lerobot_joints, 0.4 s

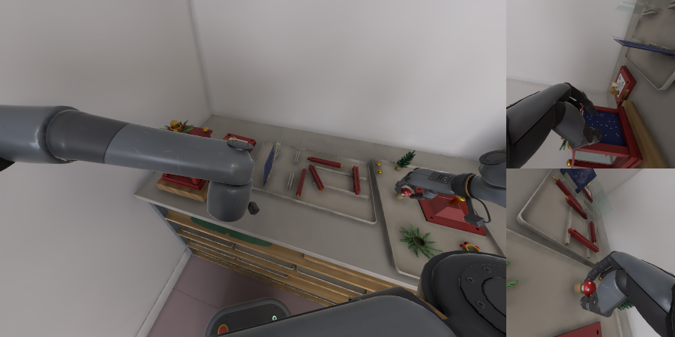R joints 71 134 -105 112 150 -23 -87, 368 -593 43, 23 -25 -94, 86 50 8, 11, tips 16 26 123, 25 63 125, 6 44 70, -13 40 62. L joints 99 45 -85 127 -148 102 -114, 497 33 163, 56 50 -66, -82 45 -35, 17, tips 17 -23 124, 25 -69 125, 6 -44 75, -13 -40 67. Torso joints 541. Base. Camera 129 -15 516, 68 -13 -72, -18 -98 0
{"right_j1.pos": 70.6, "right_j2.pos": 133.7, "right_j3.pos": -104.5, "right_j4.pos": 112.2, "right_j5.pos": 150.5, "right_j6.pos": -23.2, "right_j7.pos": -86.6, "right_grip.pos": 11, "right_thumb_x.pos": 15.9, "right_thumb_y.pos": 26.0, "right_thumb_z.pos": 123.2, "right_index_x.pos": 25.0, "right_index_y.pos": 63.5, "right_index_z.pos": 124.7, "right_middle_x.pos": 5.6, "right_middle_y.pos": 43.6, "right_middle_z.pos": 69.8, "right_ring_x.pos": -13.2, "right_ring_y.pos": 40.3, "right_ring_z.pos": 62.0, "left_j1.pos": 99.0, "left_j2.pos": 45.5, "left_j3.pos": -85.1, "left_j4.pos": 127.5, "left_j5.pos": -148.2, "left_j6.pos": 101.7, "left_j7.pos": -114.1, "left_grip.pos": 17, "left_thumb_x.pos": 17.0, "left_thumb_y.pos": -23.1, "left_thumb_z.pos": 123.8, "left_index_x.pos": 25.5, "left_index_y.pos": -68.7, "left_index_z.pos": 124.7, "left_middle_x.pos": 5.6, "left_middle_y.pos": -43.8, "left_middle_z.pos": 75.2, "left_ring_x.pos": -13.1, "left_ring_y.pos": -40.4, "left_ring_z.pos": 66.8, "t1.pos": 540.8, "forward.pos": 0.0, "left.pos": 0.0, "turn_left.pos": 0.0}

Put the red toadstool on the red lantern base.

{"right_j1.pos": 70.5, "right_j2.pos": 133.7, "right_j3.pos": -104.5, "right_j4.pos": 112.2, "right_j5.pos": 150.4, "right_j6.pos": -23.1, "right_j7.pos": -86.5, "right_grip.pos": 20, "right_thumb_x.pos": 15.7, "right_thumb_y.pos": 19.6, "right_thumb_z.pos": 123.1, "right_index_x.pos": 26.1, "right_index_y.pos": 72.3, "right_index_z.pos": 124.6, "right_middle_x.pos": 5.6, "right_middle_y.pos": 43.7, "right_middle_z.pos": 71.6, "right_ring_x.pos": -13.2, "right_ring_y.pos": 40.4, "right_ring_z.pos": 62.4, "left_j1.pos": 99.0, "left_j2.pos": 45.5, "left_j3.pos": -85.1, "left_j4.pos": 127.5, "left_j5.pos": -148.2, "left_j6.pos": 101.6, "left_j7.pos": -114.1, "left_grip.pos": 17, "left_thumb_x.pos": 17.1, "left_thumb_y.pos": -23.1, "left_thumb_z.pos": 123.0, "left_index_x.pos": 25.3, "left_index_y.pos": -68.9, "left_index_z.pos": 124.7, "left_middle_x.pos": 5.6, "left_middle_y.pos": -43.8, "left_middle_z.pos": 75.3, "left_ring_x.pos": -13.2, "left_ring_y.pos": -39.7, "left_ring_z.pos": 66.4, "t1.pos": 540.8, "forward.pos": 0.0, "left.pos": 0.0, "turn_left.pos": 0.0}
